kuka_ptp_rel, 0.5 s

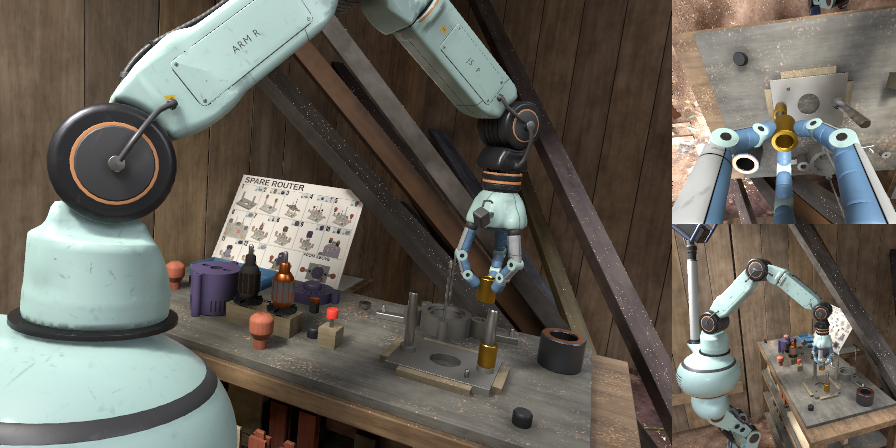R joints 54 36 87 7 53 -95, 316 -460 197, 0 -1 -100, 80 60 -1, 23, tips 0 -19 147, 17 11 146, -18 10 147. Torso joints 277. Base. Camera -543 -317 422, 97 13 -18, 15 -98 9

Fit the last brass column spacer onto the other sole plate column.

PTP_REL {A1 -10.58, A2 -6.41, A3 8.16, A4 -0.96, A5 -2.79, A6 10.91}
GRIP(8.7)
